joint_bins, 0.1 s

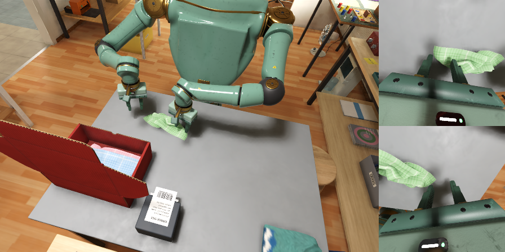R joints 32 50 -34 128 111 -140 81, 369 -264 94, 1 -1 -100, 43 -90 1, 40. L joints 84 5 -99 94 103 -96 100, 399 -42 68, 1 0 -100, -35 -94 0, 44. Torso joints 308. Base. Camera 943 77 784, -61 -10 -79, -23 97 6

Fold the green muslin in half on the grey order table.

128 128 128 128 128 128 128 93 127 127 127 127 126 129 129 102 128 128 128 128
